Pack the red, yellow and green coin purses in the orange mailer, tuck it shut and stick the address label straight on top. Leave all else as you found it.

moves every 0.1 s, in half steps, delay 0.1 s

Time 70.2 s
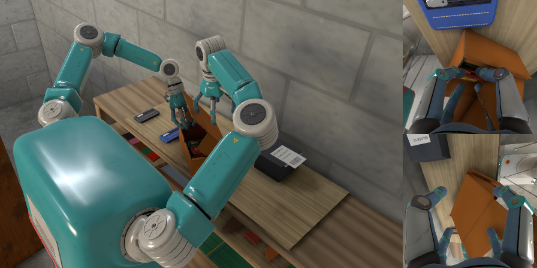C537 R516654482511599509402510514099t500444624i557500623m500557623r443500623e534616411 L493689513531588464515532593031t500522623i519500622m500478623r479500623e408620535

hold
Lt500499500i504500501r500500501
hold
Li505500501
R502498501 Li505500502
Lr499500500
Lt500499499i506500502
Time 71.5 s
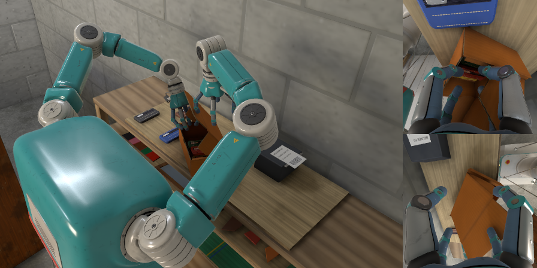C537 R517654483511599509402510514099t500444624i557500623m500556623r443500623e534616411 L494689512531588464515533593055t500532622i528500621m500464623r461500623e408620535

L492520468499504504500t500529499i548500494r484500499
L491528467498504506500t500526499i547500493r495500500
L491532464t500525499i549500493r499500501
L487534459496504505500t500522498i551500492m500498500
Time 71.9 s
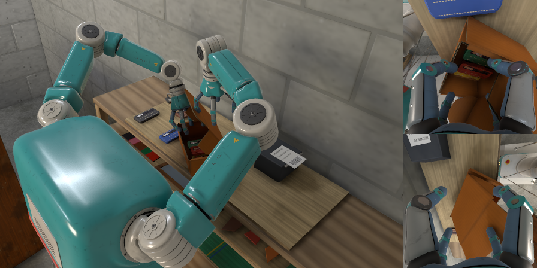C537 R517654483511599509401510514098t500444624i557500623m500555623r443500623e534616411 L495688508530588464517532593086t500549622i535500619m500450623r447500622e410619534

Rm500503500 L486538457495504506500t500517498i554500491r500500501
Rm500504499 L486544460497504507500i554500490r501500500
Rm500505499 L486550463t500507499r502500500
Rm500506499 L487558469t500502500
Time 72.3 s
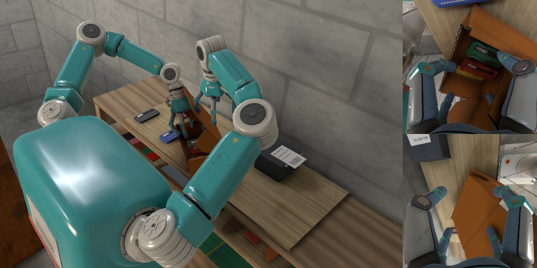C537 R517654483511599509401510514097t500444624i557500623m500554623r443500623e534616411 L495689503530588464519532593102t500563621i538500619m500448623r447500623e411618534

L487564474t500499501
L502498501500500500500t500496501i552500491m500501500r502500500
Rm500505499 L502498501t500494501
Rm500501500 Lt500495501
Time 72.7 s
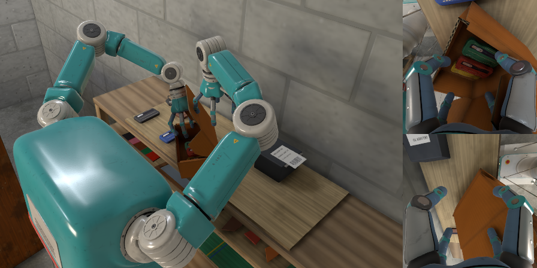C537 R517655483511599508401510514100t500444624i557500623m500557623r443500623e534617411 L495687503529589465519531593098t500560623i556500622m500449623r453500624e412617533

Lt500493501i531500489r494500499
Lt500494500i529500490r492500499
L491514495i528500491
Rm500504500 L493512497t500498500i526500492r490500498
L494510495t500499500i525500493r490500498
